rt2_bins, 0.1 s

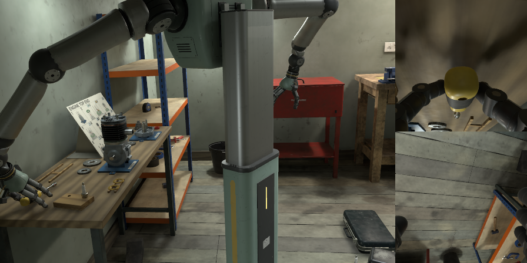R 95 -633 203, 26 5 -96, 62 76 21, 117, tips 0 -68 145, 23 67 147, 0 67 147, -23 67 147. L 490 540 39, 28 -42 -86, 84 55 1, 26, tips 0 22 144, 23 -78 144, 0 -21 146, -23 -78 145. Base. Camera -784 1033 596, 64 -72 -27, -76 -65 -5

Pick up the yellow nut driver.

0 128 128 128 128 128 128 17 128 128 128 128 128 128 128 128 128 128 128 128 129 121 143 134 121 119 232 128 128 128 128 128 128 128 128 128 128 128 128 128 128 128
